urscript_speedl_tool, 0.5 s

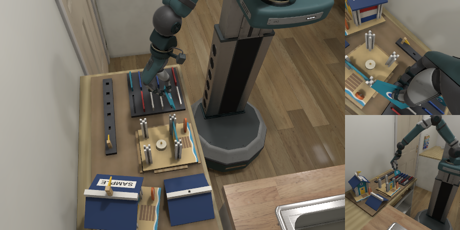R -21 668 538, 42 91 -2, -88 41 -23, 2, tips 15 36 125, 21 54 126, 4 54 126. Base. Camera 1741, 0 83 56, 100 -1 0

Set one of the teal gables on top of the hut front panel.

speedl(in_tool([0.161, 0.045, 0.028, 0.24, -0.03, 0.12]), a=5)
rq_move(255)
set_thumb([0.000, 0.000, 0.000])
set_index([0.000, 0.000, 0.000])
set_middle([0.000, 0.000, 0.000])
set_base([0.000, 0.000, 0.000])
